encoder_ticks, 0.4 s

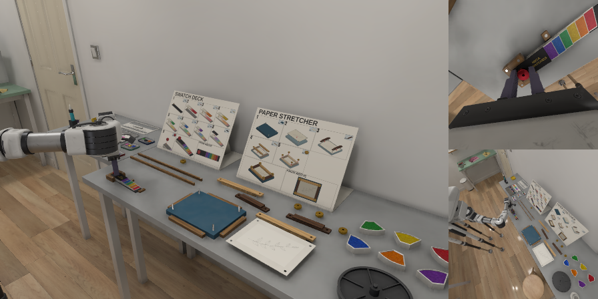R joints 32 90 -99 115 -94 81 90, 646 184 36, 0 0 -100, -13 -99 0, 24. Torso joints 638. Base. Camera 428 -1149 680, 44 80 -41, 87 -50 -3
2417,3077,919,3351,981,2973,3071,24,638,0,0,2048

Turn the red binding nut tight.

2420,3061,934,3351,974,2994,3682,0,635,0,0,2048
